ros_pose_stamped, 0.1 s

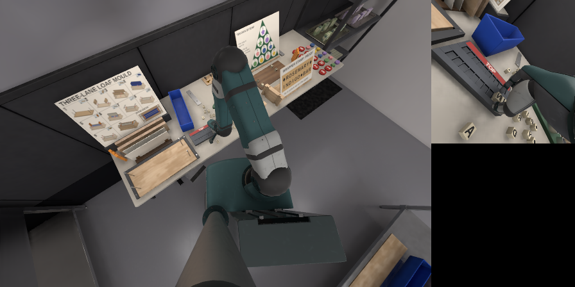R 437 163 40, 8 -10 -99, 85 52 2, 16, tips 16 25 124, 15 68 125, 6 44 69. Base. Head -3 68. Camera -3 171 893, 37 -2 -93, -5 -100 0
pose: {position: {x: 0.4374, y: 0.1635, z: 0.0395}, orientation: {x: 0.490, y: 0.869, z: -0.022, w: 0.058}}
gripper: {position: 0.0158}
thumb: {thumb_x: 0.0160, thumb_y: 0.0254, thumb_z: 0.1237}
index: {index_x: 0.0155, index_y: 0.0680, index_z: 0.1251}
middle: {middle_x: 0.0063, middle_y: 0.0444, middle_z: 0.0691}
base: {forward: 0.0000, left: 0.0000, turn_left: 0.000}
head: {pan: -0.046, tilt: 1.187}

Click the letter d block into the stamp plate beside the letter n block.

pose: {position: {x: 0.4375, y: 0.1636, z: 0.0554}, orientation: {x: 0.490, y: 0.869, z: -0.023, w: 0.058}}
gripper: {position: 0.0157}
thumb: {thumb_x: 0.0158, thumb_y: 0.0256, thumb_z: 0.1237}
index: {index_x: 0.0153, index_y: 0.0675, index_z: 0.1250}
middle: {middle_x: 0.0063, middle_y: 0.0450, middle_z: 0.0717}
